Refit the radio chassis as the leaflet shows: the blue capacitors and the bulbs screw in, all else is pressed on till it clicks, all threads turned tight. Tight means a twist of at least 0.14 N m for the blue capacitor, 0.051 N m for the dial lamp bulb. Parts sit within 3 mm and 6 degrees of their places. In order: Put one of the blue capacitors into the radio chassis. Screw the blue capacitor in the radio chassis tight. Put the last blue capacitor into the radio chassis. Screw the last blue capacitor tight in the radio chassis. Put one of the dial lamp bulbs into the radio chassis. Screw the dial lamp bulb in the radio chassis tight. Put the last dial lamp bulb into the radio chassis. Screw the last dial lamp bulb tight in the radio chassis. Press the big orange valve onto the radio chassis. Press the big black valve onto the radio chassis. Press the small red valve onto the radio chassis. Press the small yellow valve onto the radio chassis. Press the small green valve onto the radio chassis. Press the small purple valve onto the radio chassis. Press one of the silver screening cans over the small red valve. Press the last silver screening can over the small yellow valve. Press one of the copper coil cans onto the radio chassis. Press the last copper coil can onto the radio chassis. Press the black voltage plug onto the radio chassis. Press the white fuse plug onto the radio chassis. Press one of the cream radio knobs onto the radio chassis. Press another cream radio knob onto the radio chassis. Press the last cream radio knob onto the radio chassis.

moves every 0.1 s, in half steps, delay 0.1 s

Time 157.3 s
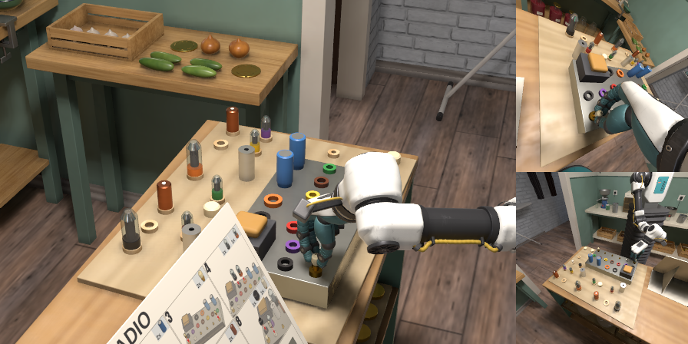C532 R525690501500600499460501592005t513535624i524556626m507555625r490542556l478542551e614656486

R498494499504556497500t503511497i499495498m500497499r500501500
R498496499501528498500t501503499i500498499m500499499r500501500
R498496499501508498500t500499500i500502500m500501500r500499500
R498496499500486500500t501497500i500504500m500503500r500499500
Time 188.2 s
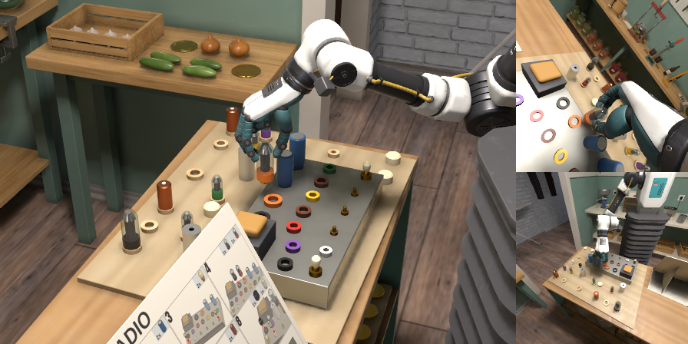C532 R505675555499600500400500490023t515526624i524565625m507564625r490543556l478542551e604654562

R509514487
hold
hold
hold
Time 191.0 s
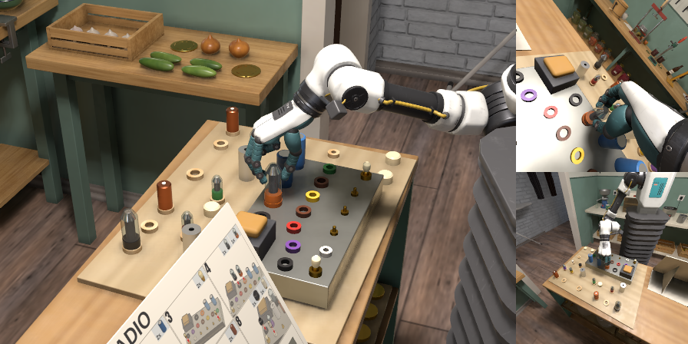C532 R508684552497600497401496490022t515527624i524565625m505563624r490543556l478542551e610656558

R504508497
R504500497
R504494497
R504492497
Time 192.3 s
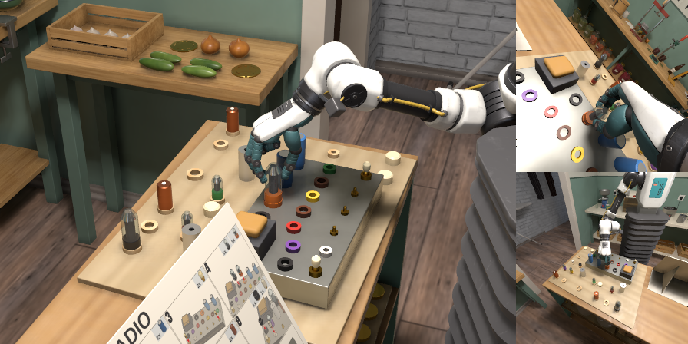C532 R508683552498600497401498490023t515527624i524566626m505564625r490543556l478542551e610656559

Rt500497500i500503500m500503500
R501494498t500495500i500505500m500505500
R501496498t500493499i500508499m500508499r500498504l501498502
Rt500495500i500505500m501507500r500499503l500499503
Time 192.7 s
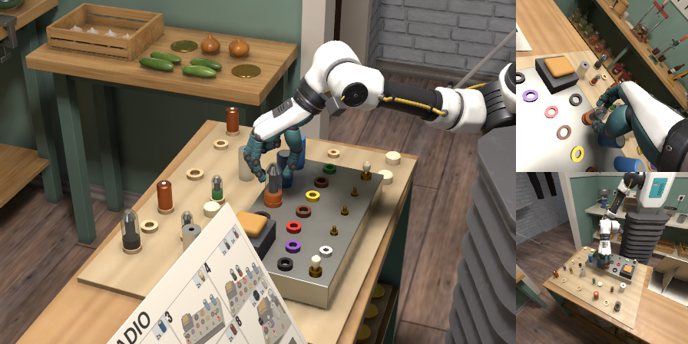C532 R508682552498600497401498490031t515523624i524570626m505569625r490543556l478542551e610656559

Rt500498500i500502500m501503500r500498507l501498506
R501496498i500499500r500500504
R501490498r500500504l500500503
R499480497r500500502l500500502
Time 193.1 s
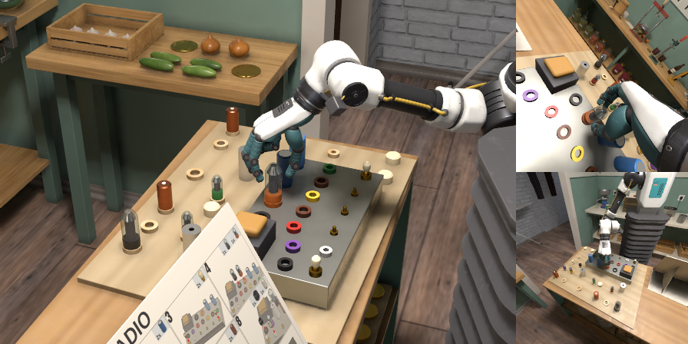C532 R509682552499600497401498490039t515520624i524574626m506573625r490541563l479539557e610656559

R497464496r500500502l500500502
R491452495t500499500i500501500m500502500
R471446490r500499501
R446450483r500499501
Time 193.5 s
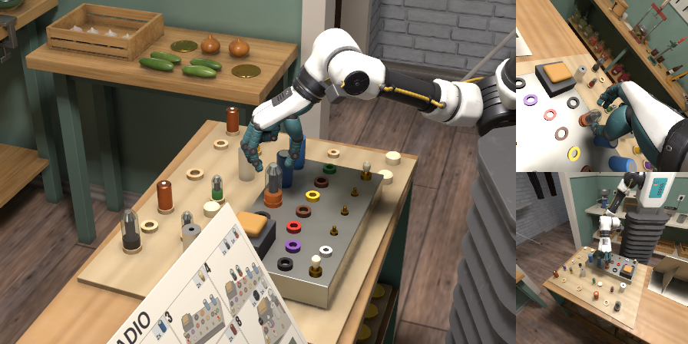C532 R508676552498600497401498490039t515520624i524574626m506574625r490541565l479539559e608654561

R418470476i500501500
R398492470503502499500r500500501
R390508466
R388514465503500499500
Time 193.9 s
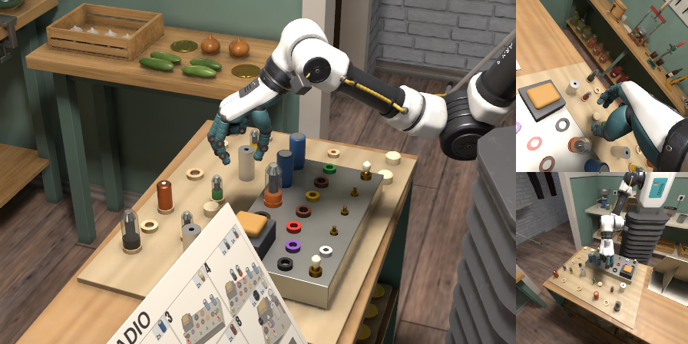C532 R489672547499600497400499491041t515519624i524575626m506575625r490540566l479539559e585656544

R390518466
R390518468504500502500
R392518469
R395518468504500502500
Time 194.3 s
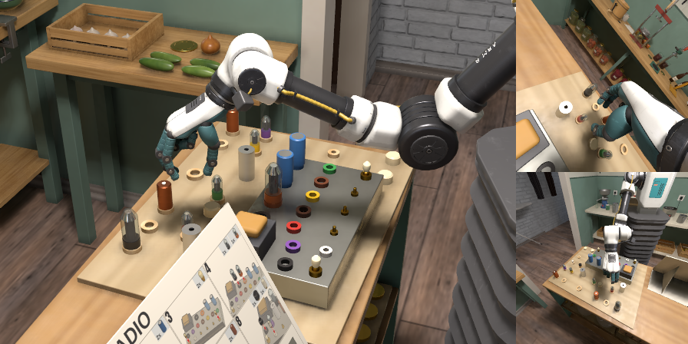C532 R470675541500600498400500490041t515519624i524575626m506575625r490540566l479539559e570652534

R403520470
R413520473504502502500
R430518479504502502500
R445516485
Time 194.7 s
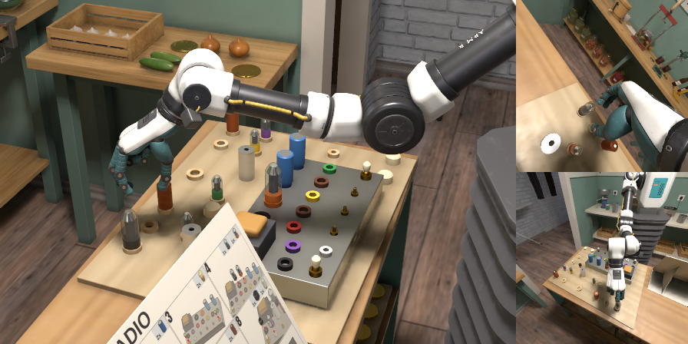C532 R449680535500600499400500490041t515519624i524575626m506575625r490540566l479539559e551636524

R467514490
R483512494
R495506497
hold
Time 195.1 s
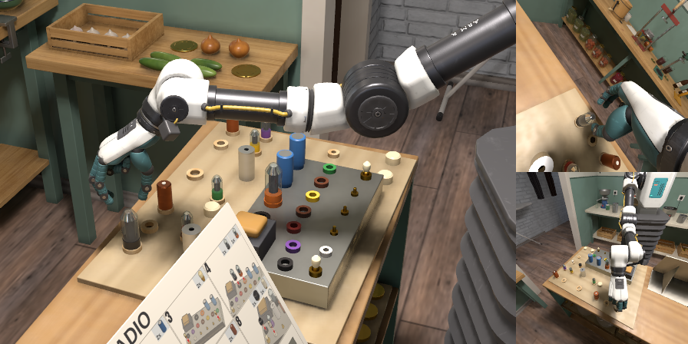C532 R444683534500600500400500491041t515519624i524575626m506575625r490540566l479539559e547631523

hold
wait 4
R504496500
hold
hold
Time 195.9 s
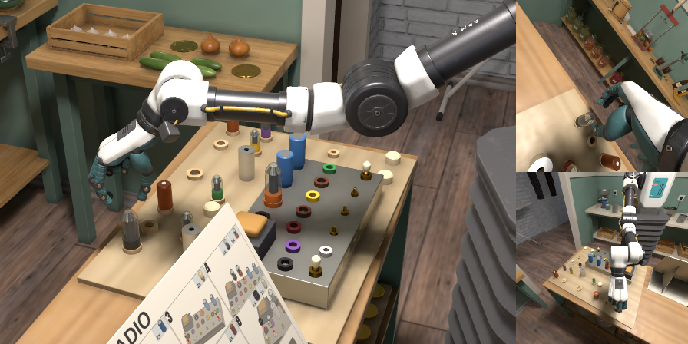C532 R444683534500600500400500491041t515519624i524575626m506575625r490540566l479539559e546630523

hold
R501504498
R501512498
R504520497
R504524497
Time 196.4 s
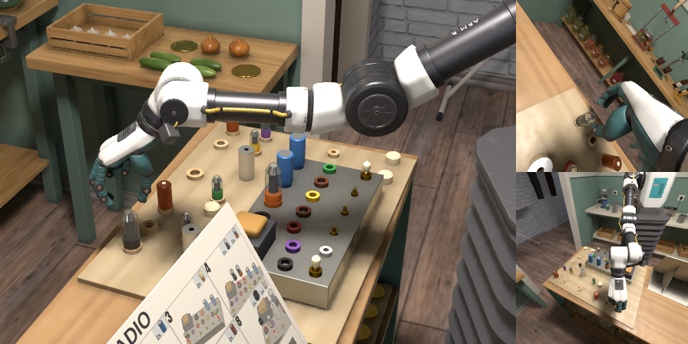C532 R444684534500600500400500491041t515519624i524575626m506575625r490540566l479539559e546630523

R504530497501500498500
R502532496
R502530496
R504526497t500505500i500494500m500495500
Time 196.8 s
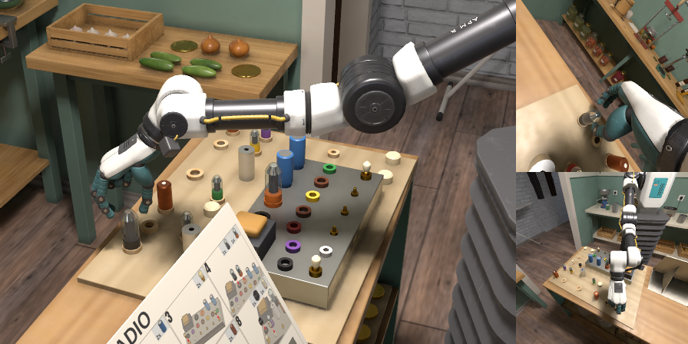C532 R444690534501600500400501491041t515519624i524575626m506575625r490540566l479539559e545628523

R503516499
R503510499i500494500m500495500
Rt500504500i500494500m500495500
Ri500494500m500495500
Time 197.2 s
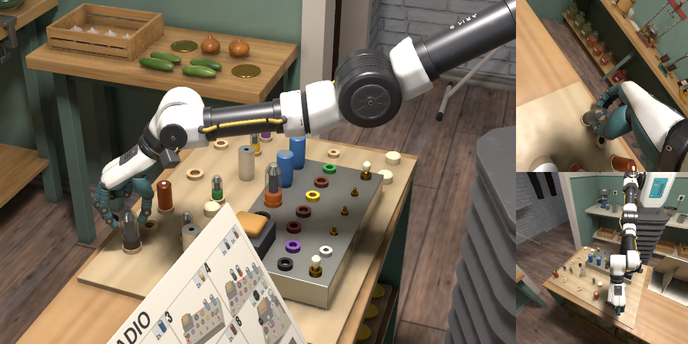C532 R444696534501600500400501491031t515524624i524569626m506570625r490540566l479539559e543625523

Rt500504500i500494500m500495500
Rt500499500i500499499m500495500
Rm500495500
Rt501503499i499496499m500500499
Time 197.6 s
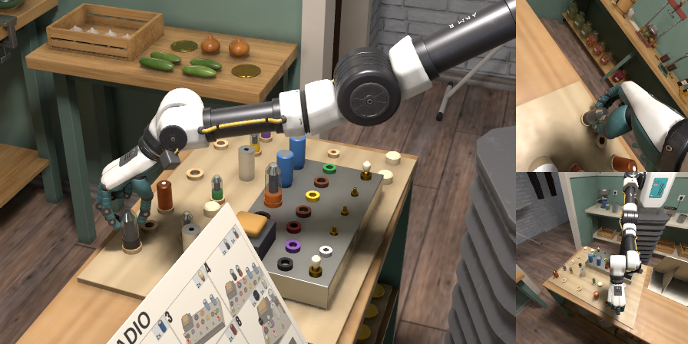C532 R444696534500600500400501491026t514523625i524565626m506564626r490540566l479539559e543625523

R504496497t501512498i499493499m500498499r500500499
R504492497t501514497i499493499r500500497l500500497
R504484497t501514497i499492498m500496498l501500497
R505474498m500495498r500500497
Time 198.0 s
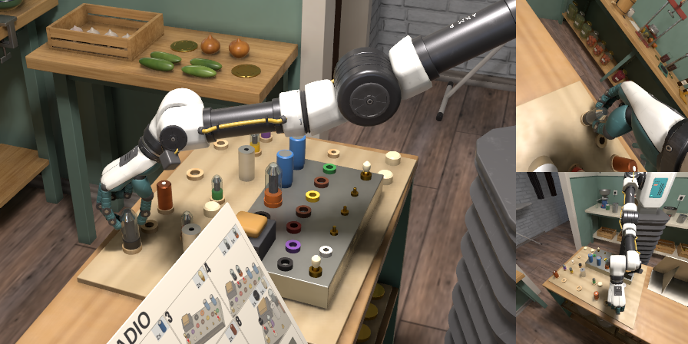C532 R444695534500600500400500491024t514525624i524564626m506564625r490540565l479540559e543625523

R507462499500498500500t502513497i499491498r500500497l501501498
R521452499l500500498
R536446500500496500500t502514497r500500497l500500498
R555450502500496500500t502515496i498490497m499494498r500500497l500500498
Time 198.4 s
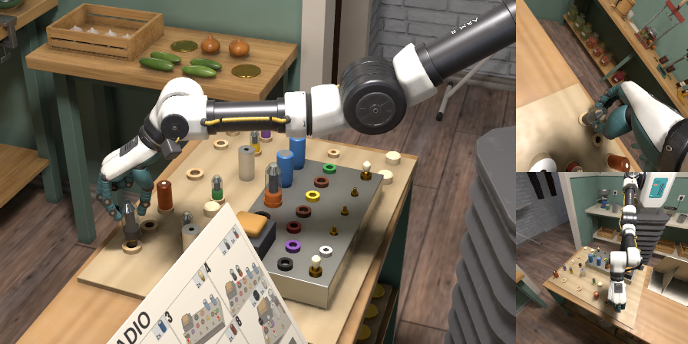C532 R446688534500600500401500490024t514525624i525564626m507564625r490540561l479540555e549634523

R572454504500494500500t502517496i498489497l500501498
R587460502500492500500t503518495i498489496m500493497r500501497l500501498
R600466502498490499500l500501498
R610470505498490499500
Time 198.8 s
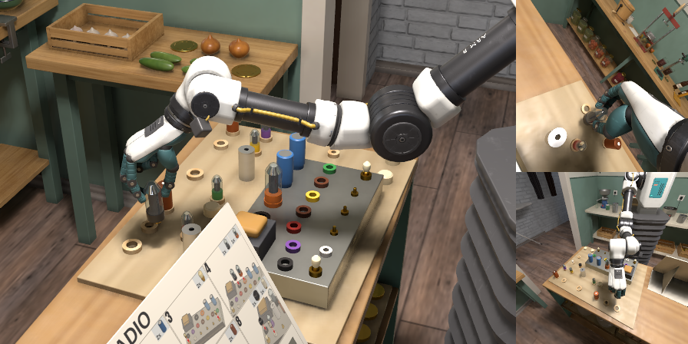C532 R460680535499600501401500486023t514525624i524564626m506563625r490541558l479541552e563647526

R614474507499490497500r499501499l500501499
R614476505501490498500
R610478505501490498500
R602482503498490499500m499494498r500502499
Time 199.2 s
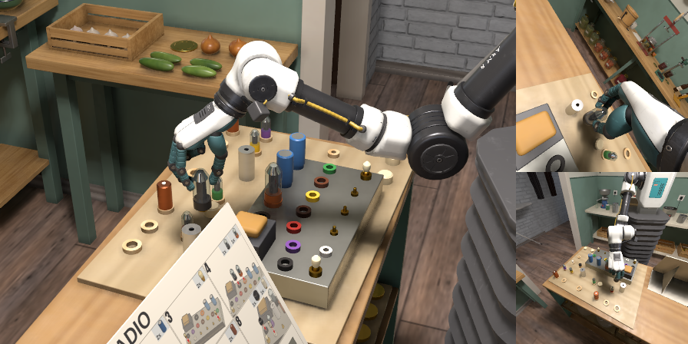C532 R479676537500600501402500480023t515525624i525564626m507563625r490542556l478542551e576655531

R590486504498492499500
R575496503499494497500
R557510502499494497500
R540518500
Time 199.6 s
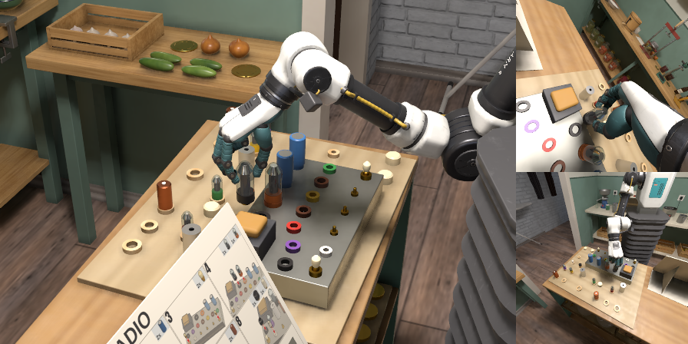C532 R497674538499600501403500475023t515526624i524564626m506563625r490543556l478542551e591660538

R522520500
R510514498
R502508496
hold
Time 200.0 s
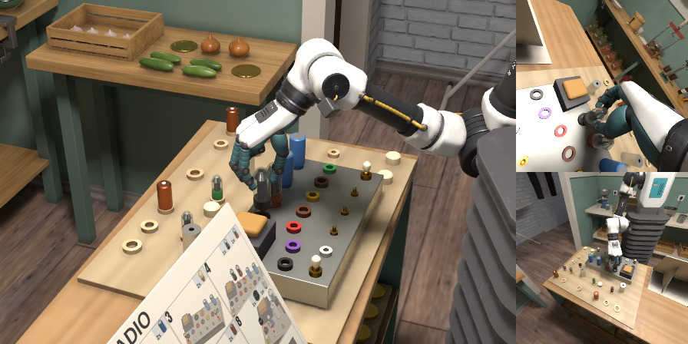C532 R503678538500600500404500473023t515526624i524564626m506563625r490543556l478542551e598661541

hold
hold
Ri498488496
hold
hold
R499496497
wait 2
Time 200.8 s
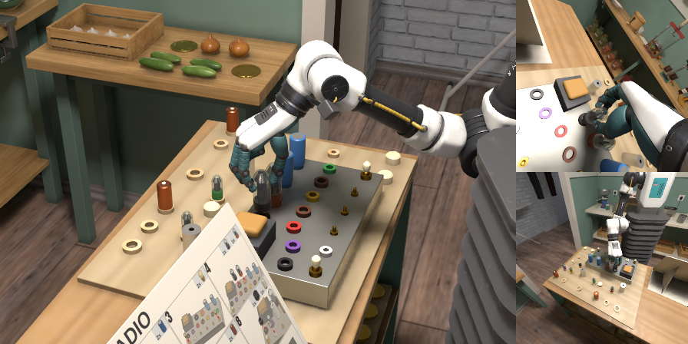C532 R502678538500600500404500473023t515526624i525564626m506563625r490543556l478542551e597661541

R500506500498500504500
R500514500495500504500t504525492i497484495m500491497
R502518501t504528491i496483494m500490496
R501514498496500503500t504529491i496482494m500489496
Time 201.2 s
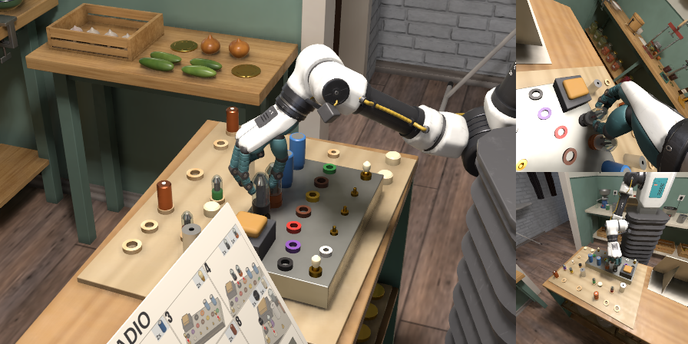C532 R502680538499600498404498473022t515526624i525564626m506563625r490543556l478542551e599661542

R501512498499500502500t504529490
R503514499
R503516499
R504520500
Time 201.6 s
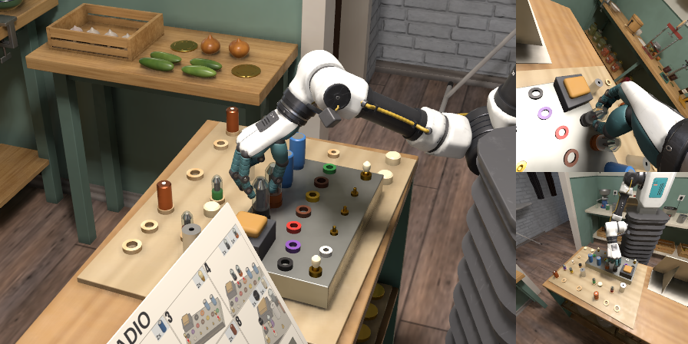C532 R502682538497600497404497473022t515526624i523564626m506563625r490543556l478542551e600661543

R504526500
R504530500
R503532499t503529490i498483495m499488495
R503534499
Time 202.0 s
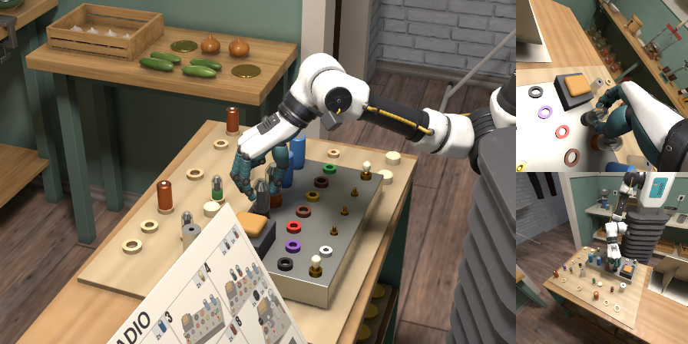C532 R502683538496600497404496473022t515526624i524564626m506563625r490543556l478542551e601661542

hold
hold
hold
R503518499
R503510499
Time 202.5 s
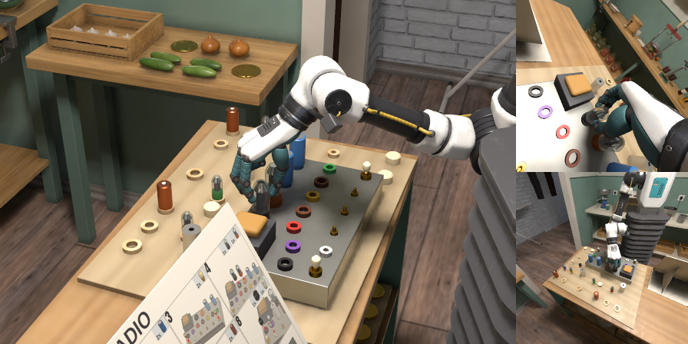C532 R502684538496600497404496473021t515527624i525564626m505562624r490543556l478542551e601661542

R503502499
R503496499
R503492499
R503490499
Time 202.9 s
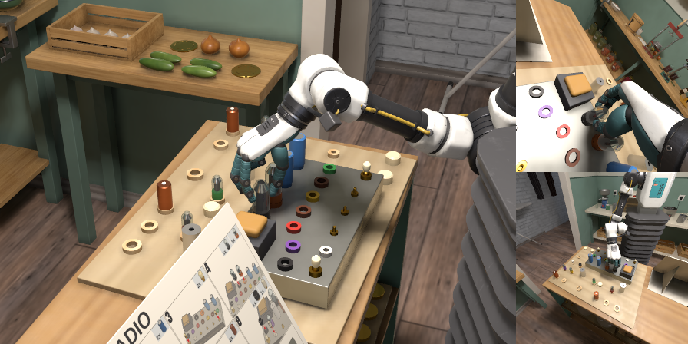C532 R502684538498600497404497473022t515527624i525565626m505563625r490543556l478542551e601661543

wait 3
R501494498t502521494i497486496m500491496
Rt501507499i499495499m500497499
Rt500499500i500501500m500501500
Rt500497500i500503500m500503500
Rt500496500i500505500m500505500
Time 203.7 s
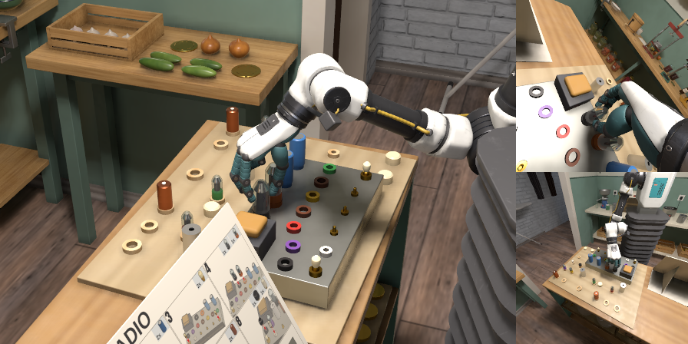C532 R502683538498600497404497473024t515526625i525566627m505564625r490543556l478542551e601661543

Rt500492500i499510499m500510500r500498504l501498502
Rt500495500i499507499m501508500r500499503l500499503
Rt500498500i499503499m501504500r500498507l501498506
Rr500499504l500499504
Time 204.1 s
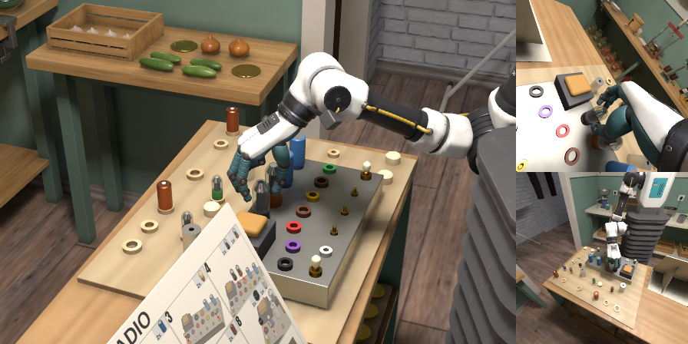C532 R503683538498600497404497473040t515519625i524575626m505573625r490542558l478541553e601661543

Ri500499500
R502496496t500501500i500499500r500500502l500500502
R502490496r500500502
R501480498r500500502
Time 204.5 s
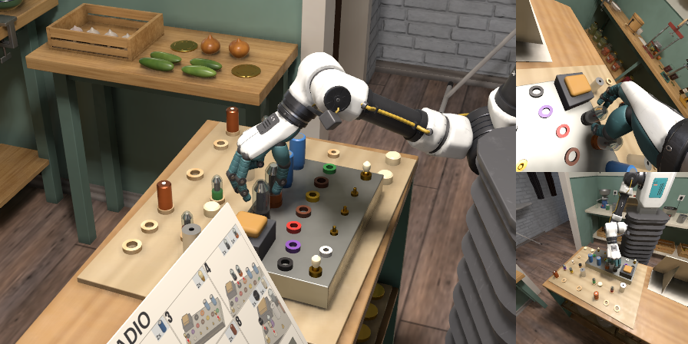C532 R503683538498600497404497473039t515520625i524574626m506573625r490541563l478539557e601661543

R498466499r500500502l500500501
R496454500500498500500t500505500i500495500m500496500r500499502l501500501
R482444500500494500500t501508499i500496499m500497499r500499501
R463444501501488498500t500504500i500496500m500496500
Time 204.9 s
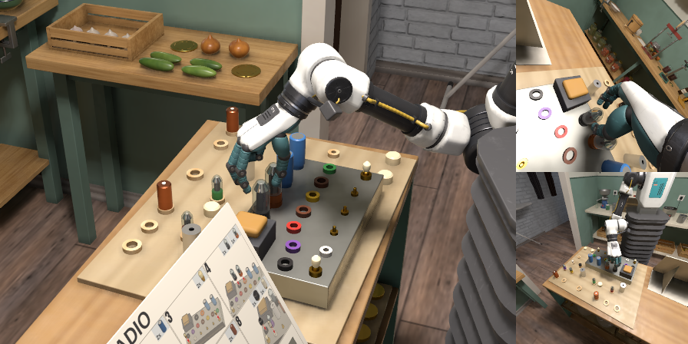C532 R502676538498600497404497473034t515522625i524571626m506571625r490540566l479539559e597660545

R436470503503480499500t501509498i500495499m500496499r500500499
R414506505503474499500t500499500i500501500m500501500r500501500
R405538505503472499500i500501500m501500500
R409552507503474499500m500501501r500500501
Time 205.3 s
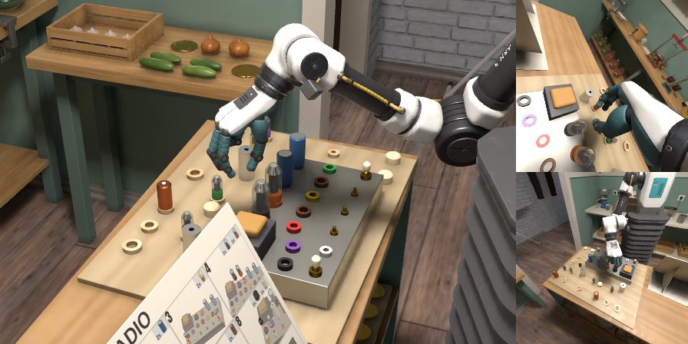C532 R489673540499600498409499460025t516528624i524568625m506569625r490540566l479539559e581655544

R422554507502476501500
R434550506502480501500i500499500
R451542504502484501500
R461536502502488501500
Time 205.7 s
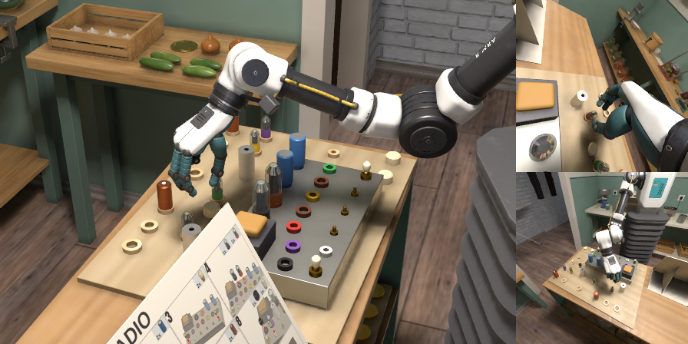C532 R474684541501600499416500446029t515525624i524569625m506569626r490540566l479540559e568648541

R478526500501492503500
R487518500501496503500
R496508498
hold
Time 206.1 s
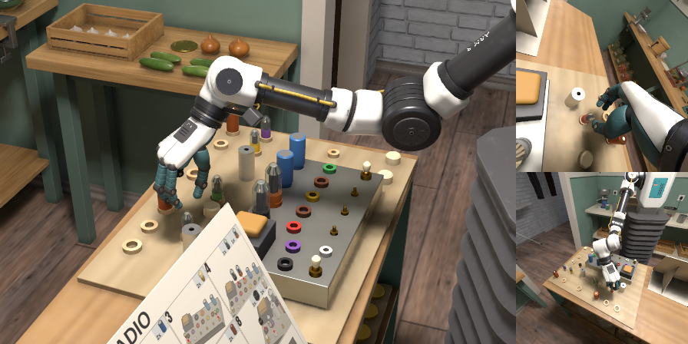C532 R469689542500600500419500442029t515525624i524568625m506569626r490540566l479540559e565646540

hold
R503498499
hold
R503500499
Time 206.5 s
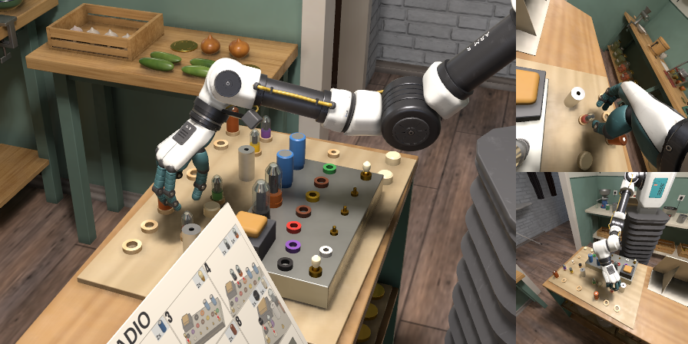C532 R469690542500600500419500442029t515525624i524568625m506569626r490540566l479540559e564646539

R503504499
R503514499
R504520497
R504524497
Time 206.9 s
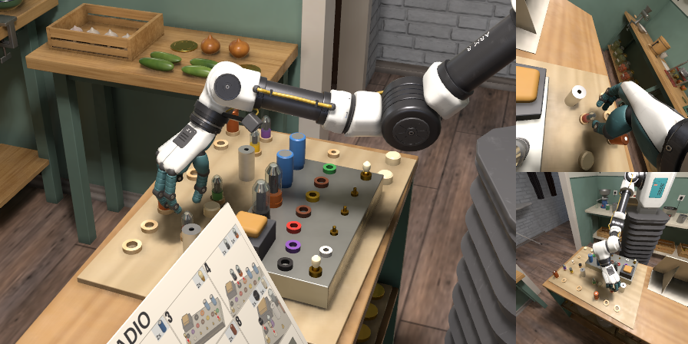C532 R469692542500600500419500442029t515525624i524568625m506569626r490540566l479540559e564646539

R504528497
R503528499
R501524498
R501516498t500504500i500496500m500495500
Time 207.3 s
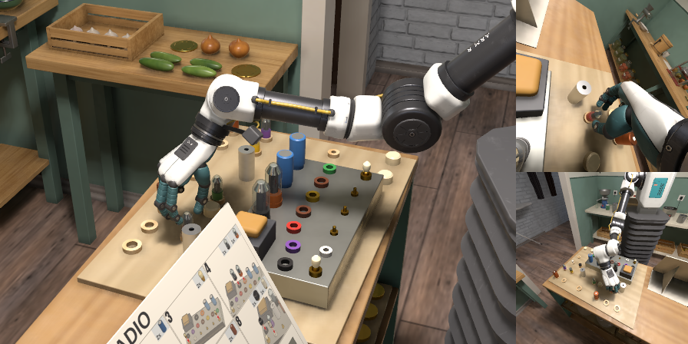C532 R469698542500600500419500442029t515525624i524568625m506569626r490540566l479540559e564646539

R501512498
R503506499t500504500i500495500m500494500
Rt500504500i500495500m500494500
Ri500495500m500494500
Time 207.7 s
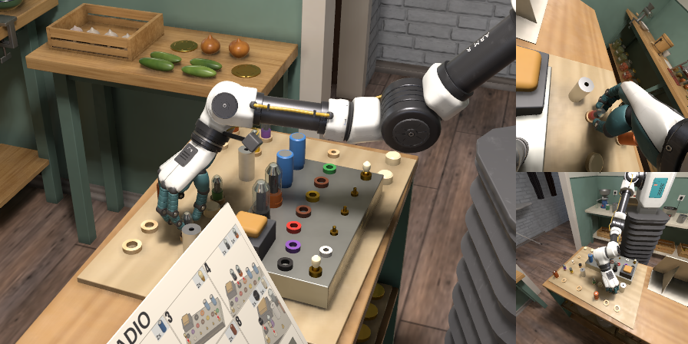C532 R469701542500600500419500442018t515530624i524563625m506562626r490540566l479540559e564646538

Rt500503500i500495500m500494500
Rt500499500i500501500m500494500
Rt500504499i499498499m500498499
Rt501511497i499495498m500497497r500500498l500500499
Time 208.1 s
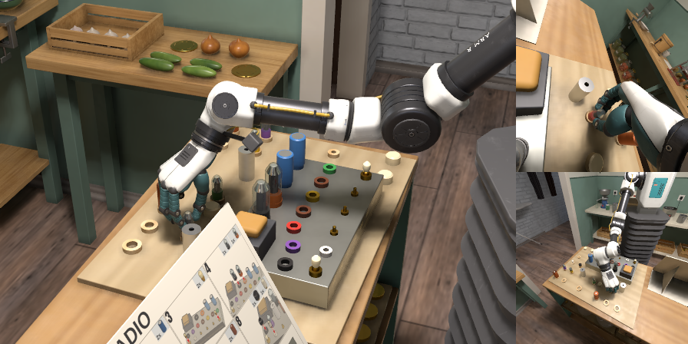C532 R469700542500600500419500442015t515529625i524561625m506558626r490540566l479540559e564646538

Rt501514496i499493498m500496497r500500497l500500497
hold
Rm500495498r500500497
R504496497t501511497r500500497l501500498
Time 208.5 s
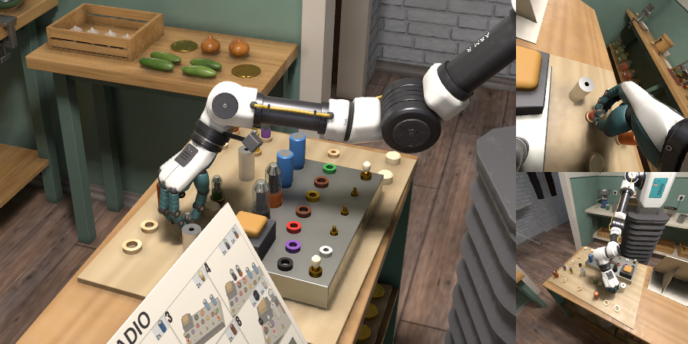C532 R469701542500600500419500442013t515532624i524561625m506558625r490540563l479540556e564646538

Rl501501498
Rr500500497l500501498
hold
Rr500500497l500500498
R501494498
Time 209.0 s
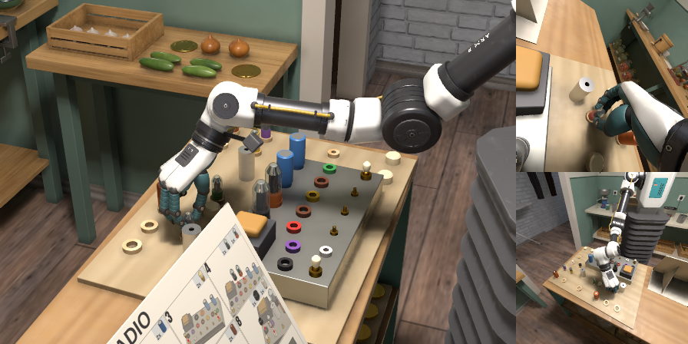C532 R469701542500600500419500442013t515532624i524561625m506558625r490540560l479541554e564646538

R503486499r500501498l500501498
R504476497
R505462496
R507448495501496498500r499501499l500501499
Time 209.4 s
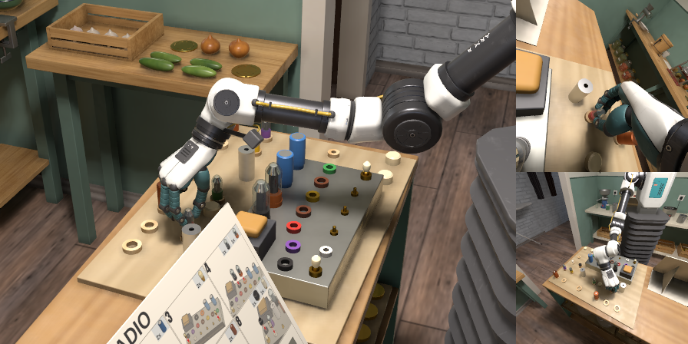C532 R470698542500600500419500442013t515532624i524561625m506558625r491541557l478541552e565647539

R517432489501490498500
R531422480500482500500
R551418466500472500500t501513497i499492498m500494498r500502499
R568418459500462500500t501515495m500494497
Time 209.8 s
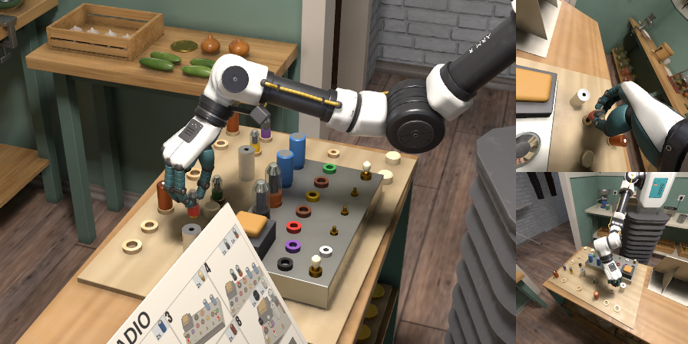C532 R473685539500600500424500435013t515532624i524561625m506558625r490542556l478542551e566647540

R586420456500454500500t502516495i498491497m499493497
R599426461498448499500
R608436470499444497500
R614448480499440497500i498490497m500493497
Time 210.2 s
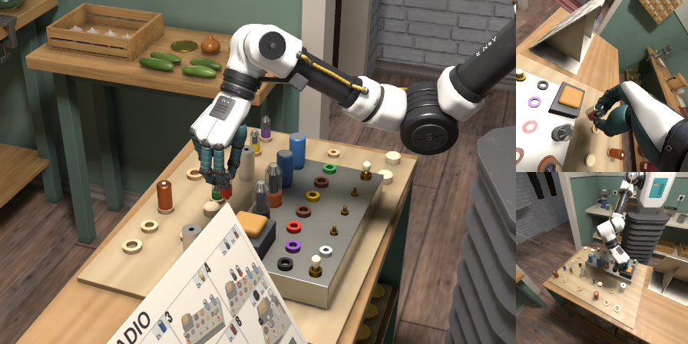C532 R490671532499600500447500415012t515532624i524561626m505558625r490543556l478542551e573651544

R616474490499440497500
R611506499499444497500
R588538505499456497500
R560560506499470497500
